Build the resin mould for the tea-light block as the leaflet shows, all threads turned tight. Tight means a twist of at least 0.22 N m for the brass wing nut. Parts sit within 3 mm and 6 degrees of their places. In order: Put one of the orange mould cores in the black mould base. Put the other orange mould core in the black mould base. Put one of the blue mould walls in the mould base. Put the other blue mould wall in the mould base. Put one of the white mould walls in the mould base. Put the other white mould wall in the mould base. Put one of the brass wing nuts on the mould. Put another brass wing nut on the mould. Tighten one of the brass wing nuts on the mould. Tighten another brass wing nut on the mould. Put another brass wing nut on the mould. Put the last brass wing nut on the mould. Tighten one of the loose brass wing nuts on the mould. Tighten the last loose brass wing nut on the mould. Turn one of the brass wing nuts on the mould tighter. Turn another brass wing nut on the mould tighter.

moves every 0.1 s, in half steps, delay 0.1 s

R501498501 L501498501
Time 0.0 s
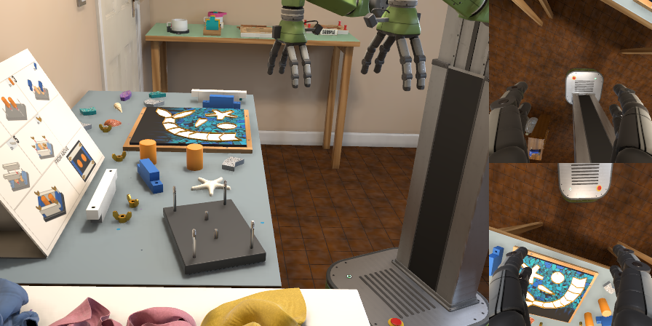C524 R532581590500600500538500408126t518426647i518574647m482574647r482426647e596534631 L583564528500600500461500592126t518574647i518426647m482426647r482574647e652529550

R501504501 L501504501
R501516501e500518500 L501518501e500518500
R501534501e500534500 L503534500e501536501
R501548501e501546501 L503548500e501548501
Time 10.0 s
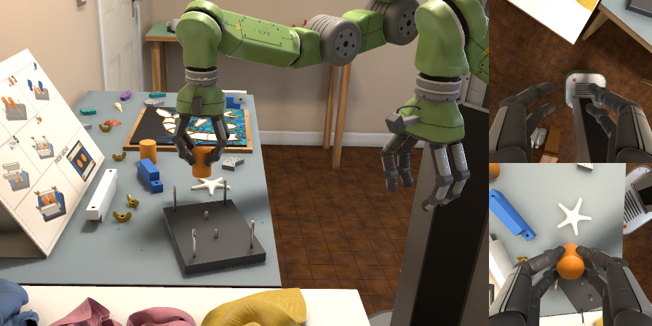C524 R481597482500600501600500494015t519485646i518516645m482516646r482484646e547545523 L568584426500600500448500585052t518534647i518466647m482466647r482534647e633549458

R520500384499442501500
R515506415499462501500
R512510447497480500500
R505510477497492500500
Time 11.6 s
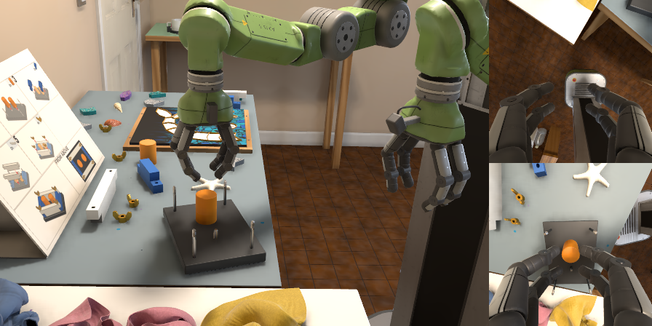C524 R483592463500600500595500530036t519473647i518525647m482524647r482475647e542539511 L568584426500600500448500585052t518534647i518466647m482466647r482534647e633549458

R439498619500514500500
R436506621501514499500
R437508620501514499500
R437508620501516501500
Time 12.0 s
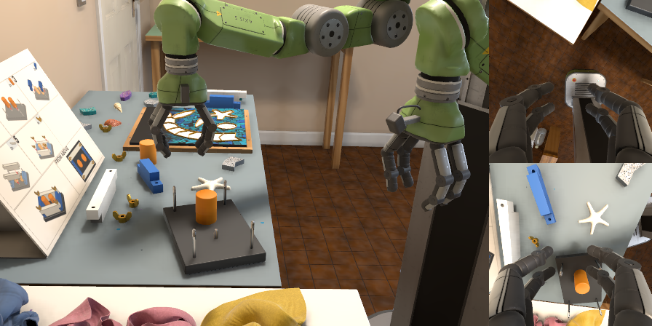C524 R470592487500600499598500521052t519466647i518534647m482533647r482466646e539539520 L568584426500600500448500585052t518534647i518466647m482466647r482534647e633549458

R437508620501516501500
R437506620501516501500
R439508619501514501500e457488539
R440512614501514501500e457484539
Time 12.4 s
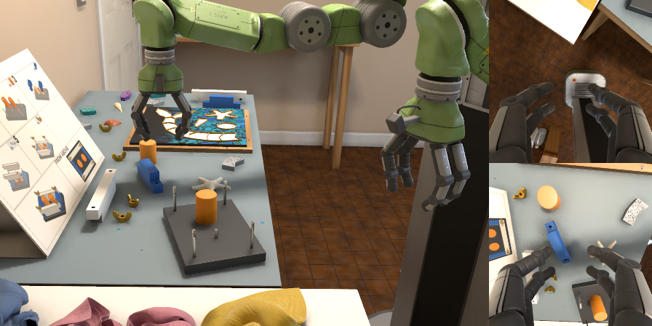C524 R456594512500600499600500509052t519466647i518534647m482534646r482466646e532539528 L568584426500600500448500585052t518534647i518466647m482466647r482534647e633549458

R445516606501512501500
R459520580501508501500
R475522549
R491518521
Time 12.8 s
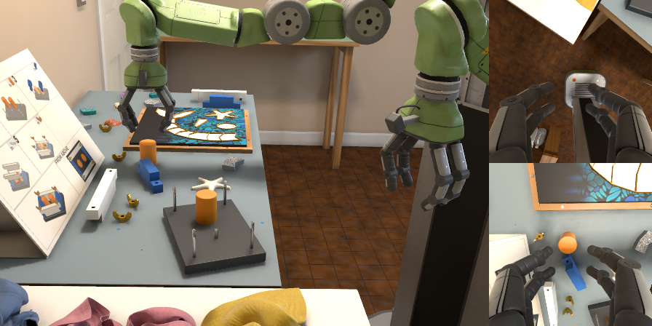C524 R446598531501600499600499502052t519466647i518534647m482534646r482466646e523536536 L568584426500600500448500585052t518534647i518466647m482466647r482534647e633549458

R497510506
R501502499
R503500500
R503500500
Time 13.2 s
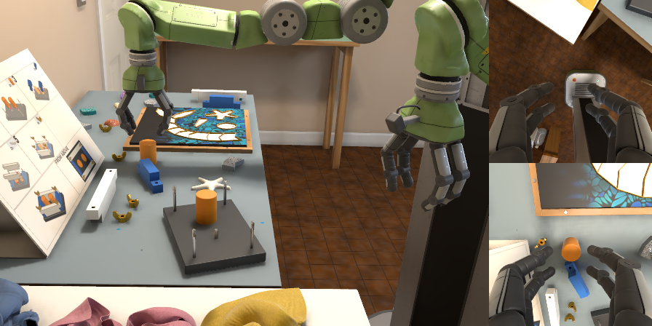C524 R445600533500600500600500502052t519466647i518534647m482534646r482466646e522537537 L568584426500600500448500585052t518534647i518466647m482466647r482534647e633549458

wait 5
R504498499
hold
R504498499
hold
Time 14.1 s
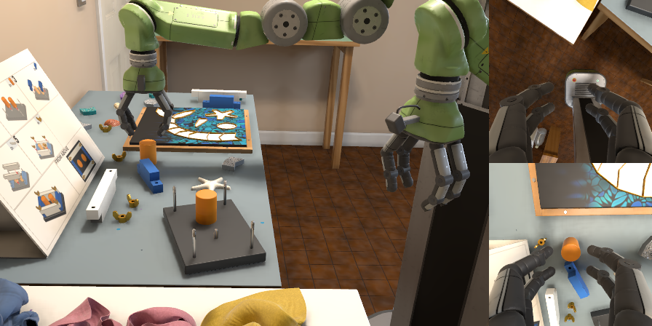C524 R445600533500600500600500502052t519466647i518534647m482534646r482466646e522538537 L568584426500600500448500585052t518534647i518466647m482466647r482534647e633549458

hold
R503512500t500504500i500496500m500496500r500504500
R503528500t500503499i500496499
R504540501500502500500t500509498i500487498m500487498r500513498
R503544500t500501500i500499500m500499500r500501500
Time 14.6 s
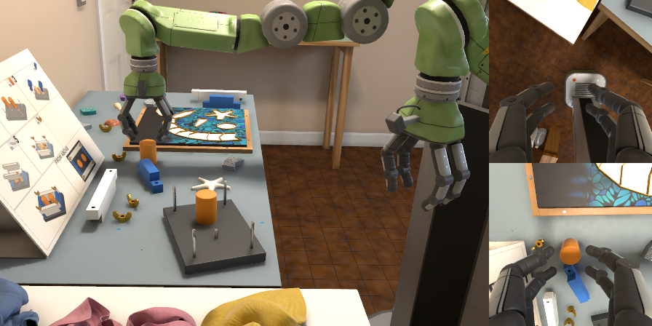C524 R445604533500600500600500502045t519469646i518530646m482530646r482470646e522539537 L568584426500600500448500585052t518534647i518466647m482466647r482534647e633549458

R503540500t500507499i500491498m500491498r500509498
R501530499t500498501i500503501m500504501r500496501
R503514500i500503501m500503501r500497501
R503504500
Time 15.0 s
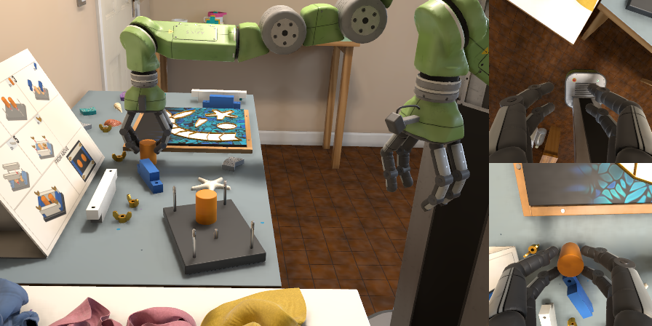C524 R445612533500600500600500501036t519473646i518525646m482526646r482474646e522542537 L568584426500600500448500585052t518534647i518466647m482466647r482534647e633549458

hold
hold
Rt500506500i500494500m500494500r500506500
Rt500511500i500489500m500488500r500511500
Rt500512500i500488500m500488500r500512500
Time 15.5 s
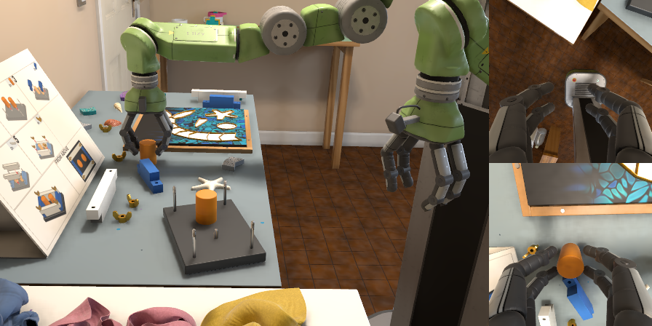C524 R445613533500600500600500501035t519474647i518526647m482526647r482474647e522543537 L568584426500600500448500585052t518534647i518466647m482466647r482534647e633549458

Rt500511500i500489500m500489500r500511500
Rt500504499i500493498m500493498r500507498
Rt500509495i500485493m500484493r500515493
Rt500516492i500476488m500475487r500524488
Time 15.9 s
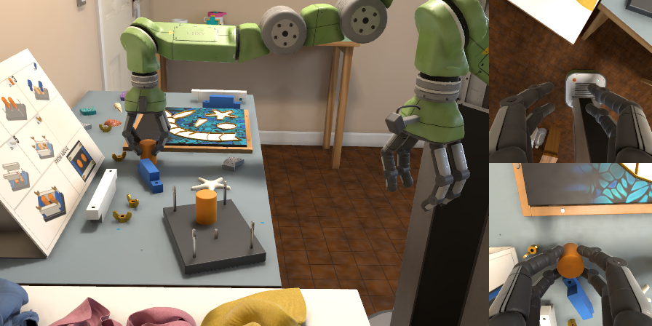C524 R445613533500600500600500502018t519483647i518516646m482516647r482483647e522543537 L568584426500600500448500585052t518534647i518466647m482466647r482534647e633549458

Rt500517492r500524488
R503484500
R504460499500498500500t499515493
R512440481500496500500
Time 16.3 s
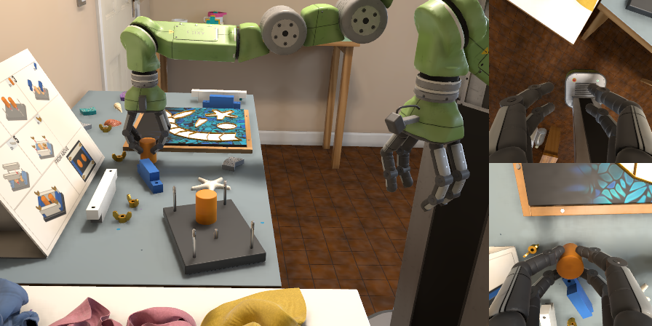C524 R445611533500600500600500502015t519484645i518515645m482515646r482484646e522542537 L568584426500600500448500585052t518534647i518466647m482466647r482534647e633549458

R525430451500494500500
R541440420500492500500
R552462397500490500500
R559480384500490500500
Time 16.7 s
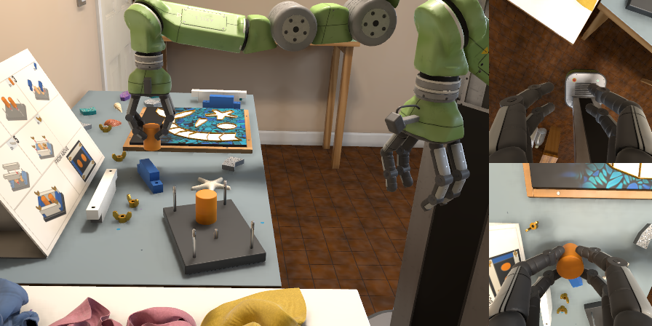C524 R452598518499600500600501507015t519484645i518515645m482515646r482484646e529540532 L568584426500600500448500585052t518534647i518466647m482466647r482534647e633549458

R560486383500490500500
R560486383500490497500
R559486384500488497500
R559486384499488499500
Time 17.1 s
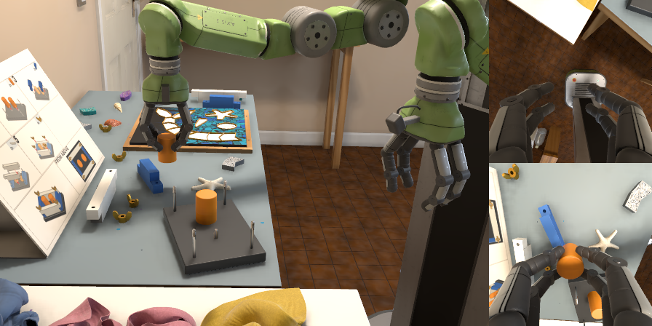C524 R463596497500600500599500514015t519484645i518515645m482515646r482484646e534541525 L568584426500600500448500585052t518534647i518466647m482466647r482534647e633549458

R559486384497488500500
R559486384500488500500e516490454
R559486384500490500500e512486450
R559486384499490499500e509486447
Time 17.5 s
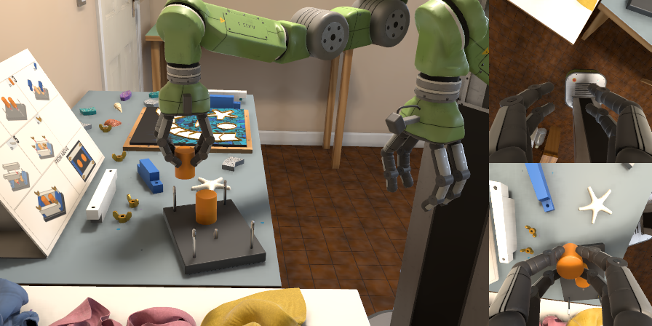C524 R476593469500600501597500523015t519484645i518515645m482515646r482484646e539539513 L568584426500600500448500585052t518534647i518466647m482466647r482534647e633549458

R557490386499490499500e507488446
R555502394499490499500
R548520407497492500500
R535532434497494500500
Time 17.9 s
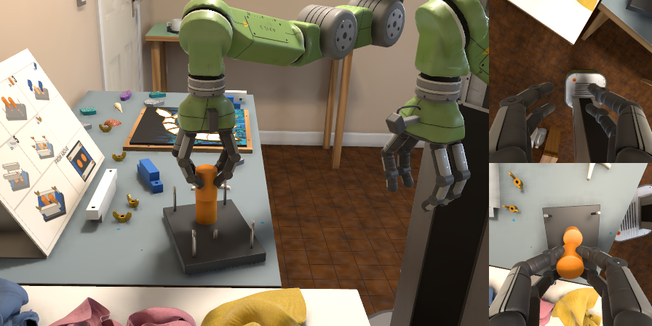C524 R486593449500600501596500529015t519484645i518515645m482515646r482484646e540538505 L568584426500600500448500585052t518534647i518466647m482466647r482534647e633549458

R519534466
R505526491
R500514503
R500506503
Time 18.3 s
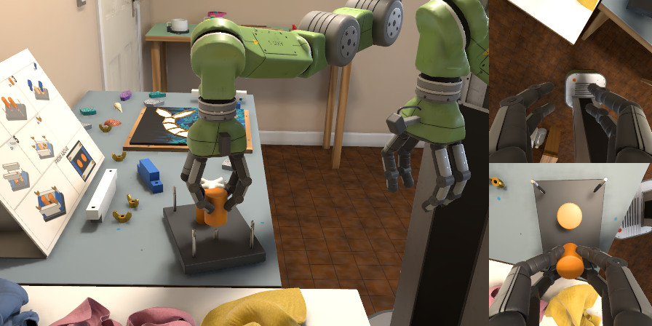C524 R489599442500600500595500531015t519484645i518515645m482515646r482484646e541540500 L568584426500600500448500585052t518534647i518466647m482466647r482534647e633549458

hold
R501500501
hold
hold
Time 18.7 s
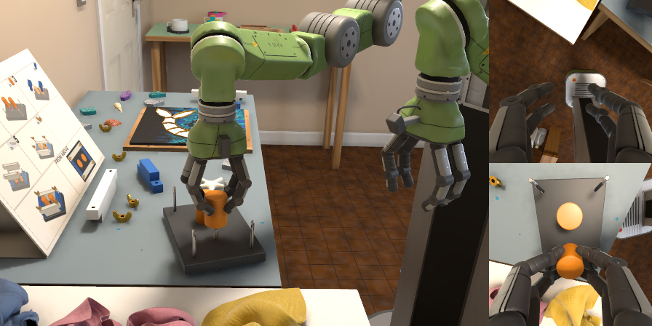C524 R490600442500600500595500531015t519484645i518515645m482515646r482484646e541541500 L568584426500600500448500585052t518534647i518466647m482466647r482534647e633549458

hold
hold
R500498503
R499498504
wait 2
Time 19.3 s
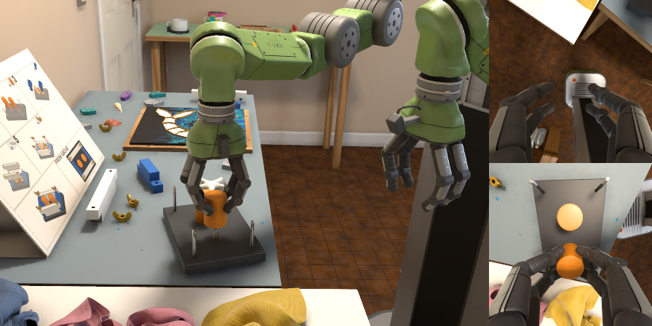C524 R489600443500600500595500531015t519484645i518515645m482515646r482484646e541541500 L568584426500600500448500585052t518534647i518466647m482466647r482534647e633549458

hold
R501500501
R503504503
R501508504
R501510504
R500508503i501478490m501478490r501523490
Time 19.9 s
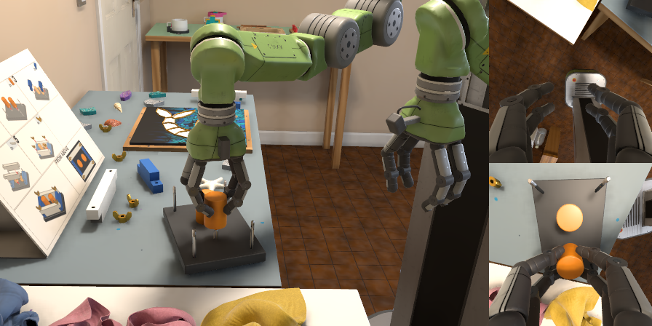C524 R489601443500600500595500531015t519484645i518515645m482515646r482484646e541541500 L568584426500600500448500585052t518534647i518466647m482466647r482534647e633549458

R501510501i501478490m501478490r501523490
R501510501i501478489m501478489r501523489
R501510501i501478489m501478489r501523489
R501508501i501478490m501478489r501523489
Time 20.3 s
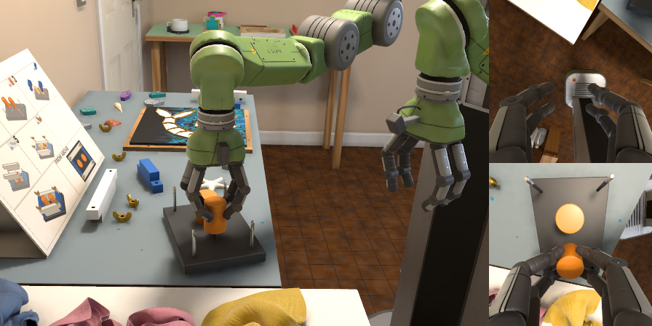C524 R489604443500600500595500531015t519484645i518515645m482515646r482484646e541542500 L568584426500600500448500585052t518534647i518466647m482466647r482534647e633549458

R503512503i501479490m501478490r501523489
R501498501i501479490m501478490r501523489
Ri501479490m501478490r501523489
Ri501479490m501478490r501523489
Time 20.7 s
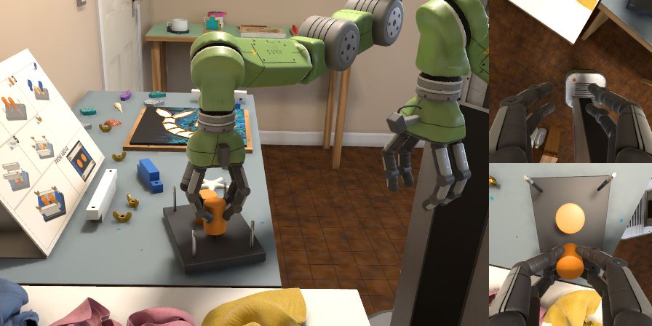C524 R489604443500600500595500531015t519484645i518515645m482515645r482484645e541542500 L568584426500600500448500585052t518534647i518466647m482466647r482534647e633549458

Ri501479490m501478490r501523489
Ri501479490m501478490r501523489
Ri501479490m501478490r501523489
R503498503i501479490m501478490r501523489
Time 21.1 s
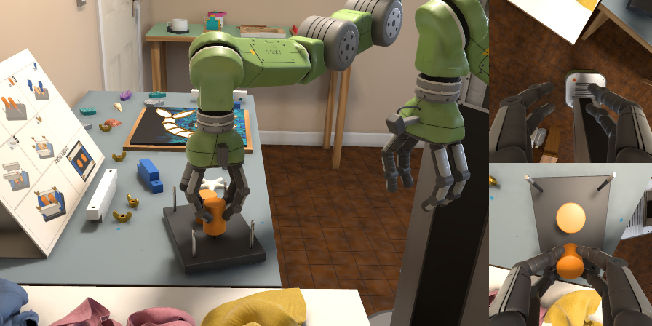C524 R489604443500600500595500531015t519484645i518515645m482515645r482484645e541542500 L568584426500600500448500585052t518534647i518466647m482466647r482534647e633549458

R503492503i501479490m501478490r501523489
R501488501i502479490m502478490r501523489
R500488500i502479490m502478490r502523489
R501490501i502479490m502478490r502523489
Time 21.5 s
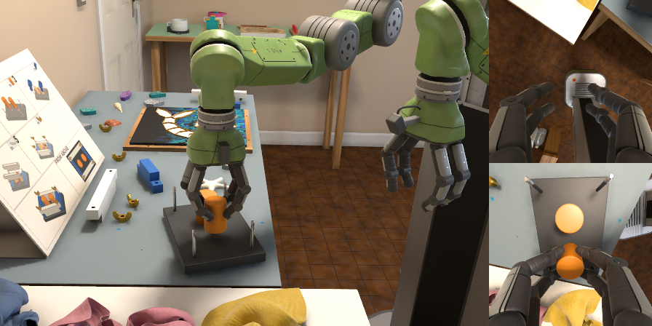C524 R489603443500600500595500531015t519484645i518515645m482515645r482484645e541542500 L568584426500600500448500585052t518534647i518466647m482466647r482534647e633549458

Ri502479490m502478490r502523489
Ri502479490m502478490r502523489
Ri502479490m502478490r502523489
Ri502479490m502478490r502523489
Ri502479490m502478490r502523489
R503500503i502479490m502478490r502523489
R504504501i502479490m502478490r502523489
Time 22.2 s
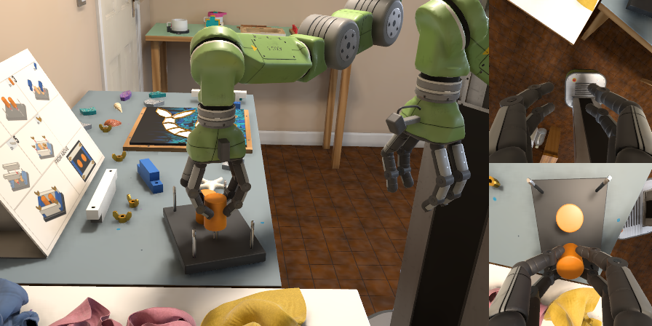C524 R489602443500600500595500531015t519484645i518515645m482515645r482484645e541542500 L568584426500600500448500585052t518534647i518466647m482466647r482534647e633549458

R504508501i502479490m502478490r502523489
R503510500i502479490m502478490r502523489
R501510501i502479491m502478490r502523489
R501508501i502479491m502478490r502523489
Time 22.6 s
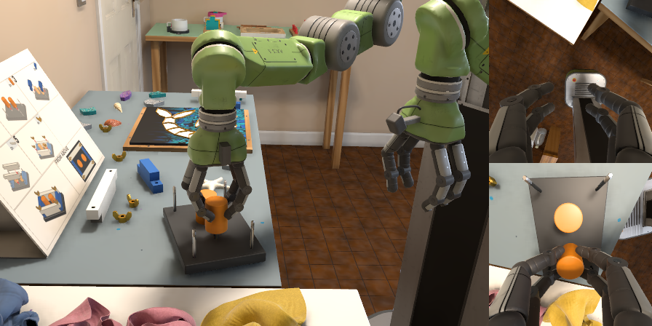C524 R490604443500600500595500531015t519484645i518515645m482515645r482484645e541542500 L568584426500600500448500585052t518534647i518466647m482466647r482534647e633549458

R500510503i502479490m502478490r502523489
R503510503i502479490m502478490r502523489
R501510501i502479490m502478490r502523489
R501510501t498515493i502479490m502478490r502523489
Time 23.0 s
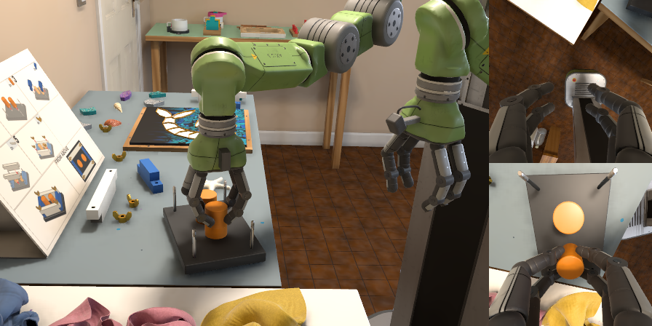C524 R490606443500600500595500531015t519484645i518515645m482515645r482484645e541543500 L568584426500600500448500585052t518534647i518466647m482466647r482534647e633549458

R500510503i502479490m502478490r502523489
R501510504i502479490m502478490r502523489
Ri502479490m502478489r502523489
Ri502479490m502477489r502523489
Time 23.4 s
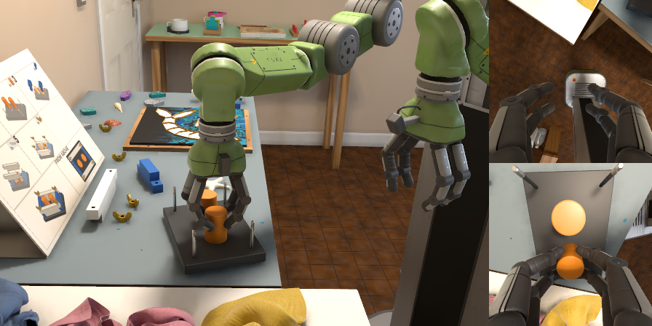C524 R490608443500600500595500531015t518484645i518515645m482516646r482484645e541544500 L568584426500600500448500585052t518534647i518466647m482466647r482534647e633549458

R501498501i502479491m502478490r502523490
Ri502479491m502478490r502523490
Ri502479490m502478489r502523489
Ri502479490m502477489r502523489
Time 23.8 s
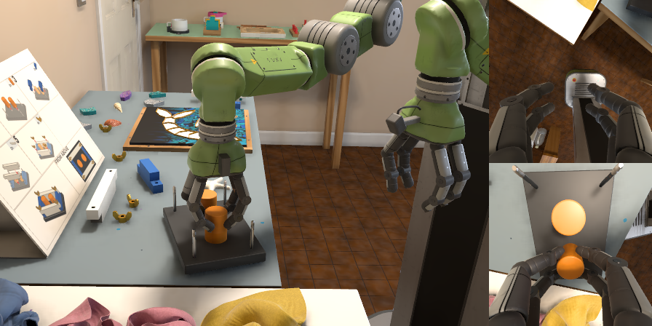C524 R490608443500600500595500531015t518484645i518515645m482516646r482484645e541544500 L568584426500600500448500585052t518534647i518466647m482466647r482534647e633549458

Ri502479490m502477489r502523489
Ri502479490m502477489r502523489
Rt500509497i501487495m501486495r501514495
Rt500502499i500498499m500497499r500503499
Rt500499500i500501500m500501500r500499500
Rt500499500i500501500m500501500r500499500
Rt500498500i500501500m500501500r500499500
Rt500498500i500502500m500502500r500498500
Rt499492500i500508500m500509500r500492500
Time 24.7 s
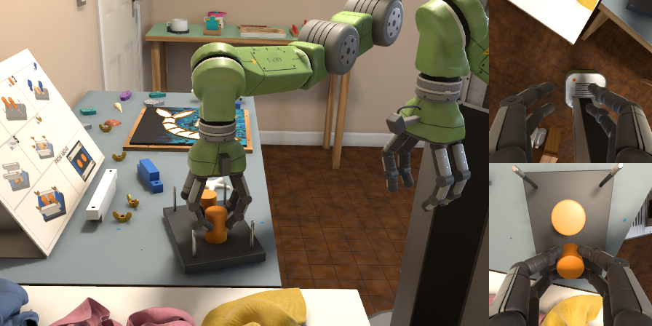C524 R490608443500600500595500531020t519482646i518518646m482518646r482482646e541544500 L568584426500600500448500585052t518534647i518466647m482466647r482534647e633549458

Rt499488500i500512500m500512500r500488500
Rt500492500
Rt500497501i500505501m500504501r500495501
Ri500501501r500499501
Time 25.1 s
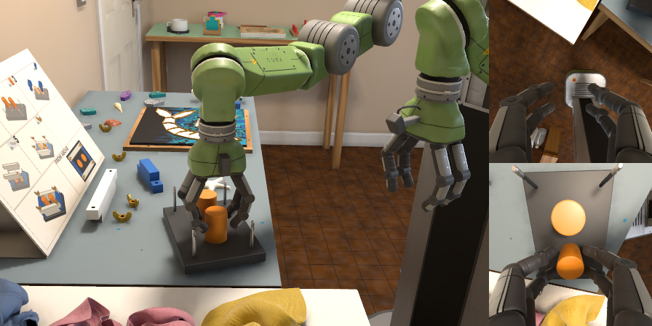C524 R490608443500600500595500531041t518471646i518528646m482528646r482472646e541544500 L568584426500600500448500585052t518534647i518466647m482466647r482534647e633549458

hold
R501488501r500501500
R501464501
R495446514500500503500
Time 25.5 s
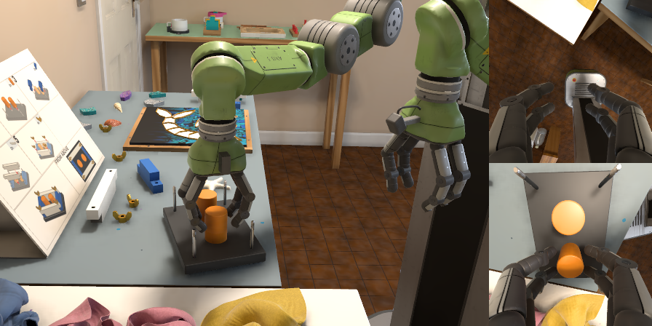C524 R490606443500600500595500531042t518471647i518529647m482529647r482471647e541544500 L568584426500600500448500585052t518534647i518466647m482466647r482534647e633549458

R475444546499498507500
R456458580497494511500
R443476603496492513500
R437492614495492514500
